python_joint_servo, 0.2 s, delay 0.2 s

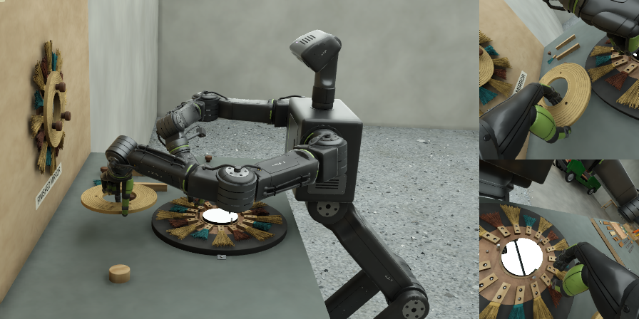R joints 90 13 -89 87 122 -70 -61, 379 80 930, 0 1 -100, -64 77 0, 20, tips 14 30 124, 24 64 125, 6 65 125, -10 41 64, -21 39 58. L joints 84 42 -77 72 113 -70 -50, 571 178 947, 1 -7 -100, -26 96 -7, 50, tips 15 -14 124, 23 -79 125, 6 -79 125, -10 -43 56, -22 -42 51. Torso joints 364. Base. Camera 382 1677 1580, -7 -95 -31, -100 6 6
right.servo_j([1.575, 0.221, -1.561, 1.513, 2.128, -1.228, -1.071])
right.gripper.move(0.020)
right.move_thumb(0.014, 0.030, 0.124)
right.move_index(0.024, 0.064, 0.125)
right.move_middle(0.006, 0.065, 0.125)
right.move_ring(-0.010, 0.041, 0.064)
right.move_little(-0.021, 0.039, 0.058)
left.servo_j([1.469, 0.731, -1.338, 1.249, 1.977, -1.217, -0.867])
left.gripper.move(0.050)
left.move_thumb(0.015, -0.014, 0.124)
left.move_index(0.023, -0.079, 0.125)
left.move_middle(0.006, -0.079, 0.125)
left.move_ring(-0.010, -0.043, 0.056)
left.move_little(-0.022, -0.042, 0.051)
torso.move(0.364)
base.move(0.000, 0.000, 0.000)

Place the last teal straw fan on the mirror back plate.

right.servo_j([1.647, 0.481, -1.663, 1.702, 1.981, -0.943, -0.616])
right.move_thumb(0.015, 0.030, 0.124)
right.move_middle(0.006, 0.064, 0.125)
right.move_ring(-0.010, 0.040, 0.066)
right.move_little(-0.021, 0.039, 0.060)
left.servo_j([1.463, 0.734, -1.337, 1.251, 1.979, -1.213, -0.872])
left.gripper.move(0.035)
left.move_thumb(0.017, -0.044, 0.117)
left.move_index(0.023, -0.064, 0.123)
left.move_middle(0.005, -0.063, 0.121)
left.move_ring(-0.010, -0.043, 0.055)
left.move_little(-0.022, -0.042, 0.050)
torso.move(0.366)
